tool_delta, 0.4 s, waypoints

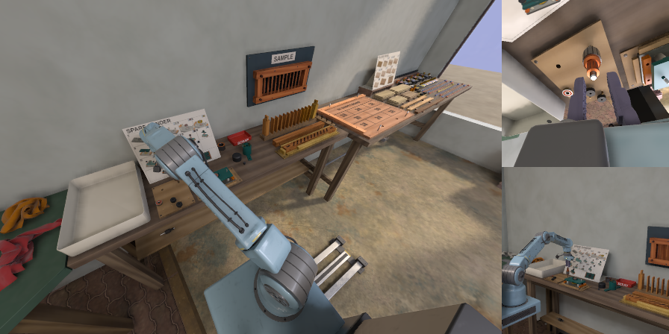R -399 577 585, 0 100 0, 95 0 30, 26. Base. Camera 687, 0 70 72, 100 0 0

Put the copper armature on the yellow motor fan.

R501501527500500499474
